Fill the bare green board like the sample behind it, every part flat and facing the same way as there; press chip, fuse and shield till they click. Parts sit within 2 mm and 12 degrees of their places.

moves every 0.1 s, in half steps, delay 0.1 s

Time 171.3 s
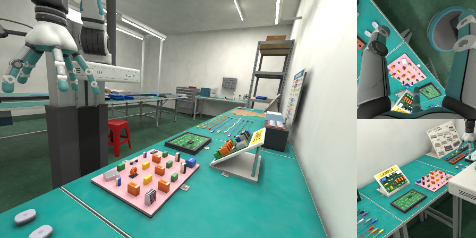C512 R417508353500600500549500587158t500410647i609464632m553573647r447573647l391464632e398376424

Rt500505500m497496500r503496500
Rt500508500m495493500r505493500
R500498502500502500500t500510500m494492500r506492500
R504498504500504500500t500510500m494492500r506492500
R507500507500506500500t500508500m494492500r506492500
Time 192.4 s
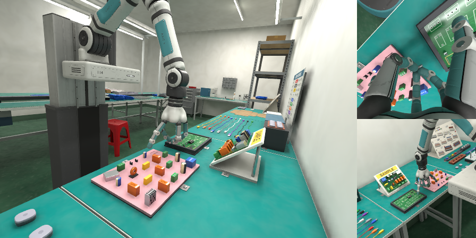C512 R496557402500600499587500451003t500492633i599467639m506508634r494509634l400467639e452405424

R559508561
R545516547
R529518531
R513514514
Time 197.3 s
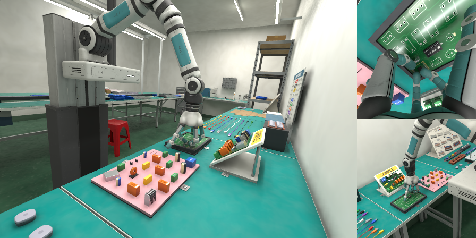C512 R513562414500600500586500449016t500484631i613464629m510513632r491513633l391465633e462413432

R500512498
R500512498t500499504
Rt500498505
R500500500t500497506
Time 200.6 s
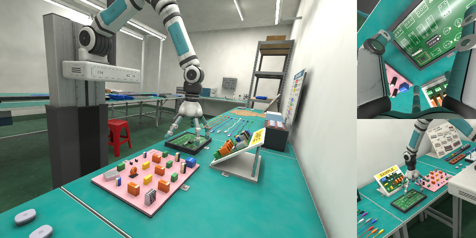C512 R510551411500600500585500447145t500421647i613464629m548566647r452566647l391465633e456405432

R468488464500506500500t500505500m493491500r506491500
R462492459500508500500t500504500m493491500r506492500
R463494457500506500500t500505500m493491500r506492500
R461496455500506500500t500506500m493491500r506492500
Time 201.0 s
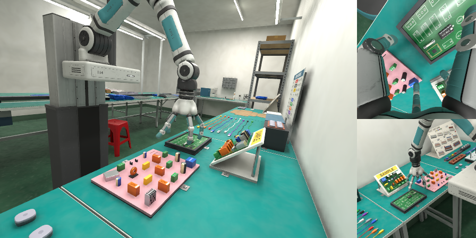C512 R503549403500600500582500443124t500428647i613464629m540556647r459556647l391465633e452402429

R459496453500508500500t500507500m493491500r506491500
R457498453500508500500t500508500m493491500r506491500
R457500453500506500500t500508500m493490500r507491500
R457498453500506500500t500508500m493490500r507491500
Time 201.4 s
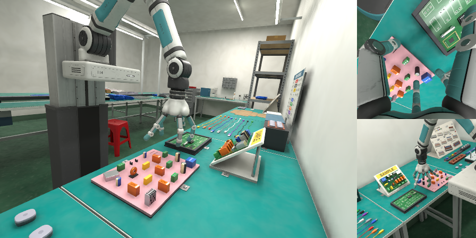C512 R495549393500600500579500439101t500437647i613464629m532545647r466546647l391465633e448401423

R457498453500506500500t500508500m493490500r507491500
R457498453498506500500t500508500m493490500r507490500
R459498453498508500500t500509500m493490500r507490500
R459498455500508502500t500510500m493490500r508490500
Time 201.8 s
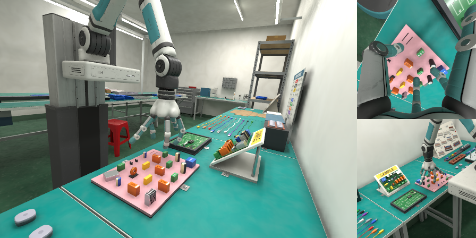C512 R486549383501600500576500435077t500447647i613464629m524534647r474536647l391465633e443400417

R457498455500506502500t500511500m493490500r507490500
R457500453500506500500t500512500m497495500r504495500
R457498453500508500500t500512500m497496499r504495499
R459498453500508500500t500512500r503496499
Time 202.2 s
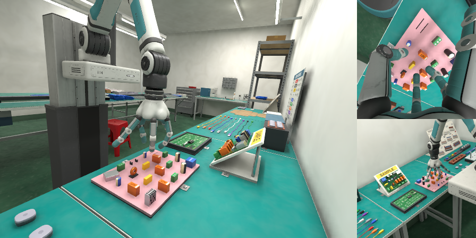C512 R477549372500600500573500431052t500460647i613464629m518525647r481526647l391465633e438400411

R459498453498506500500t500503499r502498499
R459498455498506500500t500502499i497501503m497496499r503495499l498499498
R459498455500506500500t500502500i500499500m500499500r501499500l496499496
R459500455500508500500
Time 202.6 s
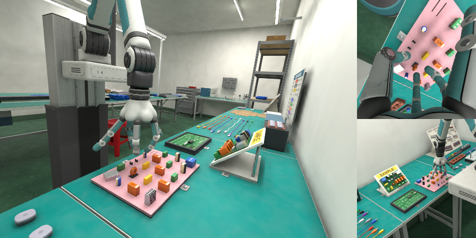C512 R468549362500600500569500428043t500467646i612464630m516522646r484522646l391465633e433401406

R461500457500508500500t500504501i501499499
R464498462500506502500t500501500m499500500r500499500
R468498464498506502500t500503498i498501502m498498499r502498499l499499499
R473498471498506500500t500501500i500501500m500501500r499500500l496498496
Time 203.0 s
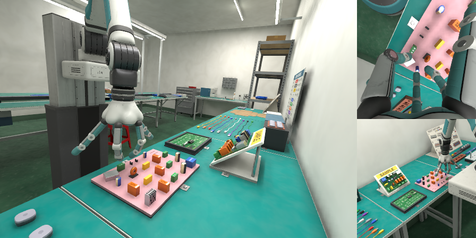C512 R460549352500600500565500424040t500470647i613463629m516522646r484522646l391465633e428402400

R480498480t500501500
R483498486500502500500i501500499
R487500488500502500500
R493510493500502500500
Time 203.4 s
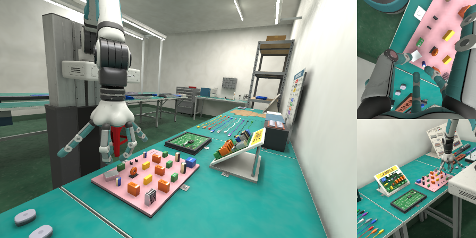C512 R456549348500600500563500422040t500472646i612464629m516523646r483522646l389464631e425403398

R498522500
R500528502
R500530500
R498528502
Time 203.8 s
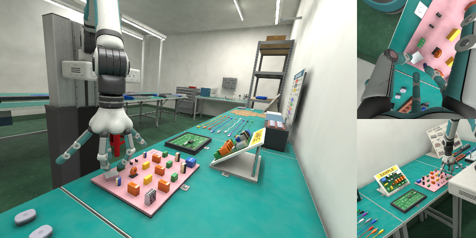C512 R455554347500600500562500422040t500472646i613464629m516523646r483522646l389464631e426406396

R498520502
R498512502
R498506502
hold
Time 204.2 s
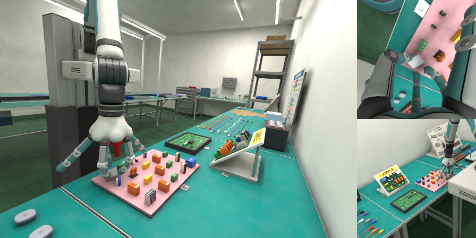C512 R455559347500600500562500422040t500472646i613464629m516523646r483522646l389464631e427410394

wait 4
R500498502
hold
hold
hold
R498508502
R498516502
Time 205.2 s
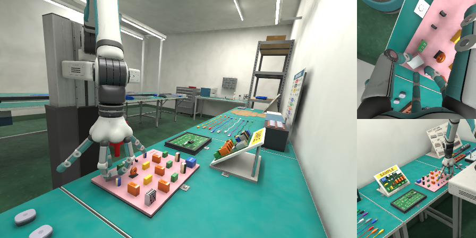C512 R455559347500600500562500422040t500472646i613464629m516523646r483522646l389464631e427410394

R498516502
R500512500
hold
hold
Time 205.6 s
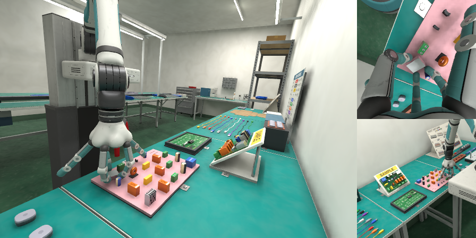C512 R455563347500600500562500422040t500472646i613464629m516523646r483522646l389464631e428412392

R498498502
hold
Rt500501500m500499500r501500500l498500498
Rt500504500m498497500r503497500
hold
Rt500504500m498497500r503497500
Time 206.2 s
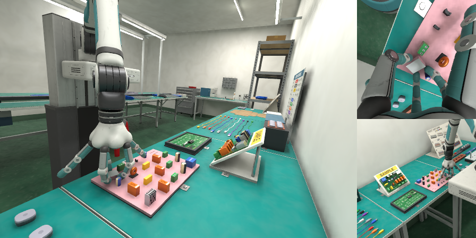C512 R455563347500600500562500422037t500474646i613464629m516521646r485521646l390464632e428413392

Rt500504500m498497500r503496500
Rt500504500m498497500
Rt500501500m500499500r500499500
Rt500504498i497501503m498498499r502497498l499499499
Rt500504497i494502505m498497498l503501502
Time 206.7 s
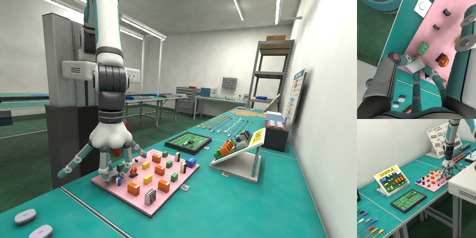C512 R455563347500600500562500422030t500477647i613464629m514519647r487519647l390465632e428412392

Rt500506497m497496498r503495498l505501504
Ri494502505l506502505
Ri494502505l506502505
Ri494502505m499497499l506502505
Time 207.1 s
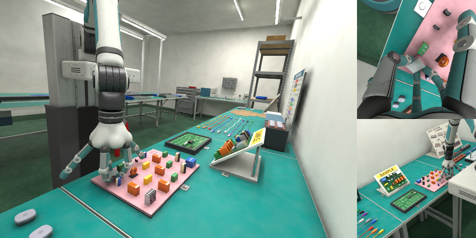C512 R455563347500600500562500422028t500478646i606466635m512518646r488518646l395466636e428413392

R500496502i494502504m500497499l503501502
R500484502
R500470502i497501502
R507450509500498500500i495501503r501495498
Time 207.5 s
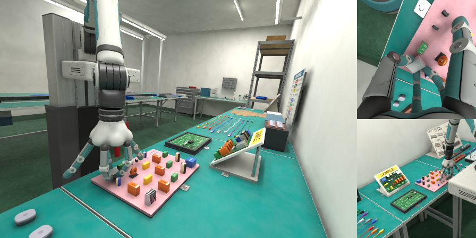C512 R455561347500600500562500422028t500478646i600468640m512518646r488518647l401468641e428412393

R518436522500494500500
R536446540500492500500
R554466558500490500500
R565482570500488500500
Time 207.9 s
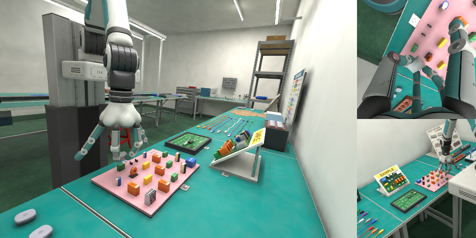C512 R461550354500600500566500425028t500478646i595469642m512518646r488518647l403468642e428403399

R570492574500488500500
R570498576500488500500
R570500578502488500500
R570498578502488498500
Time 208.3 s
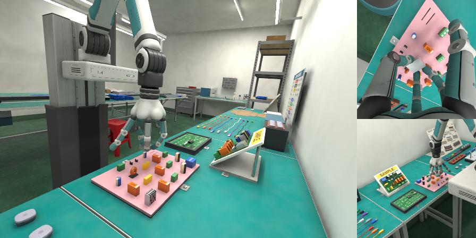C512 R477548370500600500573500431028t500478646i595469642m512518646r488518647l403468642e436400409

R572498577500488498500
R572498577500488500500i499501501m501497499r500494497
R570500576500488500500
R570502576502488498500
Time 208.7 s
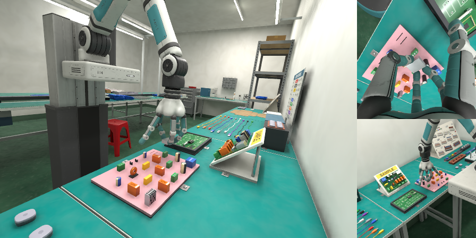C512 R493548388499600499579500438028t500477646i595469643m513518646r488517646l403468642e445401418

R570504574502488498500i500500499r501495498
R568514574500488498500
R564526572500488498500
R552534556502490500500i499500500
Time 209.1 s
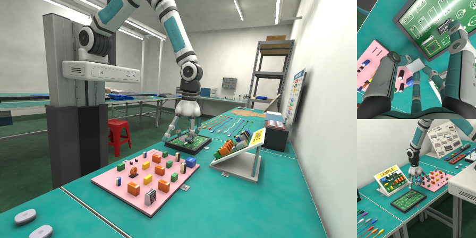C512 R509551404500600499584500446028t500477646i594470642m513517646r487517646l403468642e454404428

R538536541502492500500
R520528522500494498500
R505516509
R498506500
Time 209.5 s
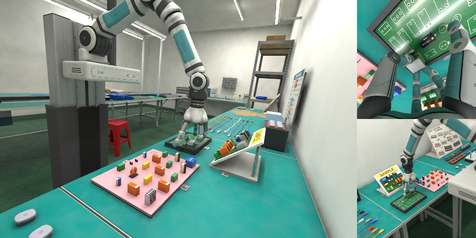C512 R517558412499600500587500451028t500477646i593470643m513518646r487517646l403468642e461412432

hold
hold
R498498500
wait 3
R496498498
hold
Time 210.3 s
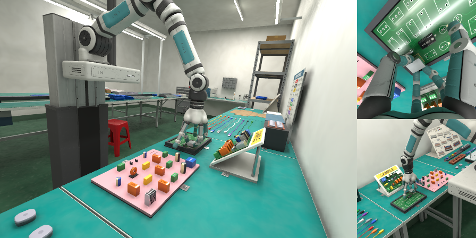C512 R517559412500600500587500451028t500477646i593470643m513518646r487517646l403468642e461413432

hold
hold
R498502498
R498504498502498498500
R498504498
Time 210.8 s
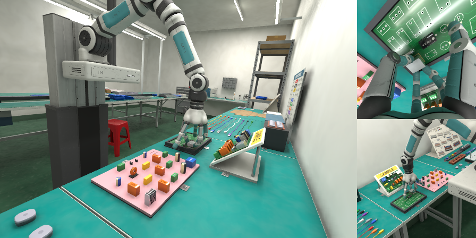C512 R517560412500600500587500451028t500477646i593470643m513518646r487517646l403468642e461413432

R498504500
R498504500
R498502500
hold
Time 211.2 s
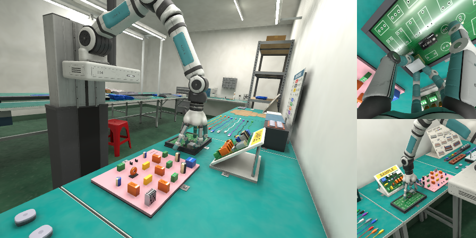C512 R517561412500600501587500451028t500477646i593470643m513518646r487517646l403468642e462414431

R496500500
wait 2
Rt500504499m500498500r501496499l496499498
Rt500501500m500499500r500499500l499500499
R498498500t500499500m501500500r499500500l501500500
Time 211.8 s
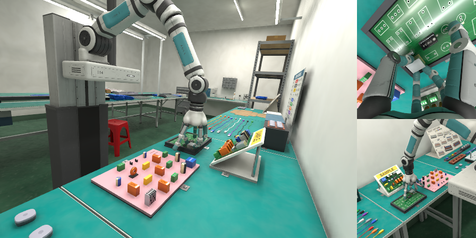C512 R517561412500600501587500451028t500478646i593470643m513518646r487517646l402468641e462414431

Rm501501500r499501500
Rt500499500l503501502
Rt500498500m501501500r499502500l501500501
Rt500496500i501500499m502503500r497503500
Rm503503500r497504500
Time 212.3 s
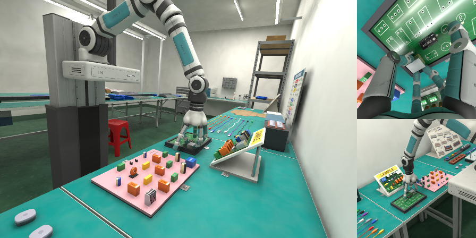C512 R517561412500600501587500451029t500477646i593470643m513518646r487518646l404469642e462414431

Rt500495500m503503500l499500500
Rt500495501m503503500r497504501
Rm501502501l498500499
R496498500t500495502m500500501
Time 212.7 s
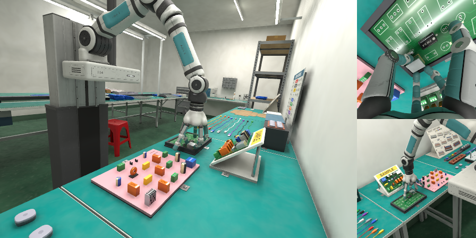C512 R517561412501600501587500451035t500476644i594470642m516521645r485521645l403468642e462414431

Rm499499500
R496498500t500494503
R496496500m499499500r501499501
R496492500r501499500
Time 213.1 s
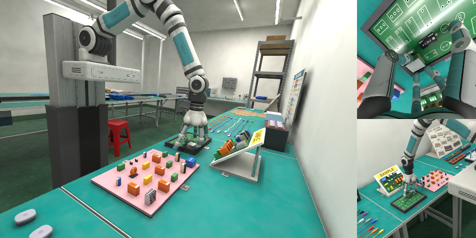C512 R517561412501600501587500451037t500475645i594470642m516521646r483522646l402468641e462414431

R496488502
R496486502t500495502
R496486500
Rt500498501
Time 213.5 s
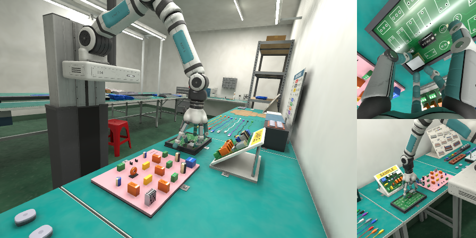C512 R517558412501600501587500451039t500470647i594470642m515521646r484521646l402468641e461412432

R498496498t500502499i506498497m500501500l495498496
Rt500504498i509497495l491497493
Rt500504499i514495491r500501501l492497494
R500496498i509497493l488496490
